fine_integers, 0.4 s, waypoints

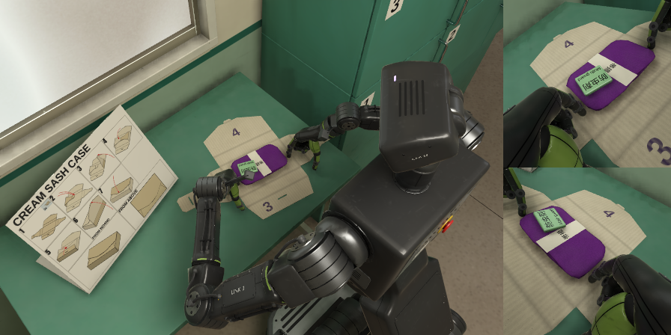R 386 -154 821, -18 31 -93, 97 20 -12, 53, tips 15 2 125, 15 95 125, 6 44 74, -10 40 66, -21 39 59. L 431 74 821, -29 -23 -93, -82 55 12, 52, tips 15 -2 124, 15 -94 125, 7 -43 74, -10 -41 66, -22 -39 59. Base. Camera -113 535 2028, 41 -38 -83, -69 -72 0
38613,-15414,82104,-17847,-21425,-1788,5285,1525,165,12472,1482,9519,12515,616,4382,7372,-973,4010,6585,-2146,3884,5945,43074,7399,82078,13305,-24331,872,5175,1507,-191,12444,1505,-9391,12512,666,-4339,7411,-1004,-4057,6552,-2164,-3902,5917,0,0,0

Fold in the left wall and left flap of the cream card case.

34897,-15277,81909,-16798,-22172,-1419,5051,1436,185,12473,1489,8990,12502,618,4392,7331,-977,4003,6588,-2128,3886,5950,37294,7845,81891,14402,-23669,1001,5067,1502,-187,12443,1504,-9169,12545,667,-4340,7420,-1004,-4051,6543,-2140,-3905,5920,2,12,1
